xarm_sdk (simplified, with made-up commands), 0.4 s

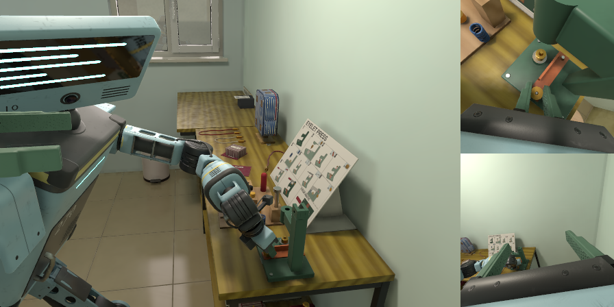R 332 -392 1317, 93 37 -7, 37 -93 2, 110. L 618 40 816, 41 29 -86, 58 -82 0, 22. Base. Camera 512 -693 1431, -1 92 -40, 100 1 1
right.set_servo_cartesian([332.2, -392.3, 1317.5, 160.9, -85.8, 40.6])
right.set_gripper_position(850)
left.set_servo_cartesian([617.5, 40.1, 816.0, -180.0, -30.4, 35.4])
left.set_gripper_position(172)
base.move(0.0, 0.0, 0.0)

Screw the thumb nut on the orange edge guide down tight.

right.set_servo_cartesian([332.4, -392.3, 1317.4, 160.9, -85.8, 40.7])
left.set_servo_cartesian([618.3, 38.5, 816.0, -180.0, -30.4, 23.7])
left.set_gripper_position(1)
base.move(-0.1, 0.0, 0.0)
